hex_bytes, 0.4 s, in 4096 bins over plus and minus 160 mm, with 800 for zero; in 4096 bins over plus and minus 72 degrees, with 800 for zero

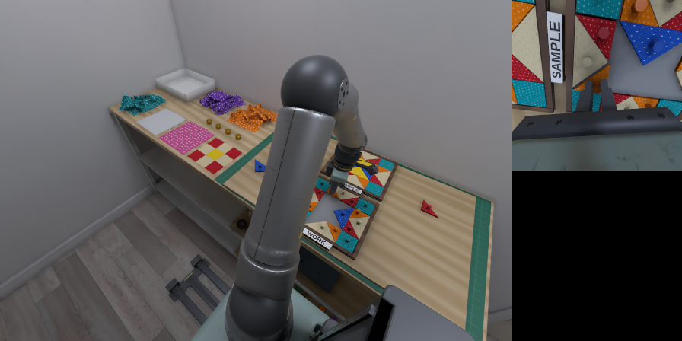R 286 621 501, 0 100 0, -41 0 -91, 12. Base. Camera 1485, 0 72 69, 100 0 0

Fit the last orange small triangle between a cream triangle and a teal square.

80C7E284F800800800FFF800800800
